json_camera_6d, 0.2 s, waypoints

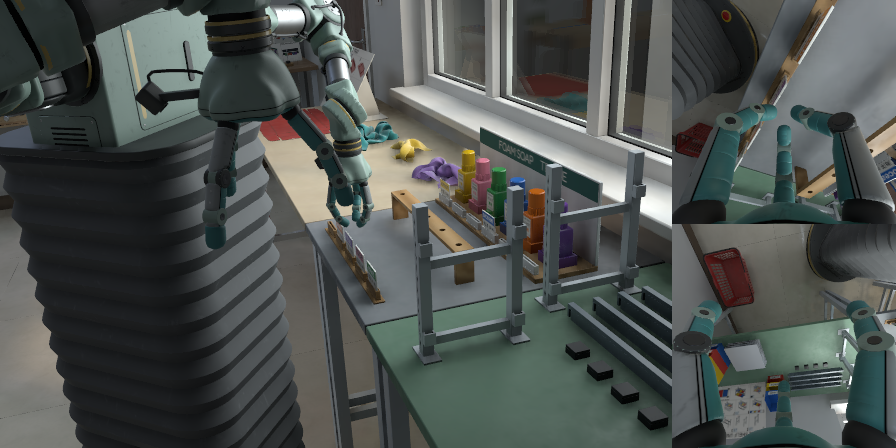R -73 -22 665, 9 92 37, 43 -37 82, 142, tips 0 -82 147, 71 41 147, -71 41 147. L 39 -11 1448, 9 92 38, 27 -39 88, 20, tips 0 18 146, 16 -9 147, -16 -9 147. Base. Camera 620, -9 -92 -37
{"right": {"position": [-0.073, -0.022, 0.665], "rotation": [-0.897, -0.087, 0.433, 0.432, -0.374, 0.821], "gripper": 0.142, "thumb": [0.000, -0.082, 0.147], "index": [0.071, 0.041, 0.147], "middle": [-0.071, 0.041, 0.147]}, "left": {"position": [0.039, -0.011, 1.448], "rotation": [-0.959, -0.023, 0.284, 0.270, -0.388, 0.881], "gripper": 0.020, "thumb": [0.000, 0.018, 0.146], "index": [0.016, -0.009, 0.147], "middle": [-0.016, -0.009, 0.147]}, "base": [0.000, 0.000, 0.000]}

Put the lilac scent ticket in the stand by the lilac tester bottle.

{"right": {"position": [-0.073, -0.022, 0.665], "rotation": [-0.898, -0.087, 0.432, 0.432, -0.374, 0.821], "gripper": 0.142, "thumb": [0.000, -0.082, 0.147], "index": [0.071, 0.041, 0.147], "middle": [-0.071, 0.041, 0.147]}, "left": {"position": [0.027, -0.007, 1.448], "rotation": [-0.959, -0.026, 0.283, 0.271, -0.386, 0.882], "gripper": 0.019, "thumb": [0.000, 0.018, 0.146], "index": [0.016, -0.009, 0.147], "middle": [-0.016, -0.009, 0.147]}, "base": [0.000, 0.000, 0.000]}
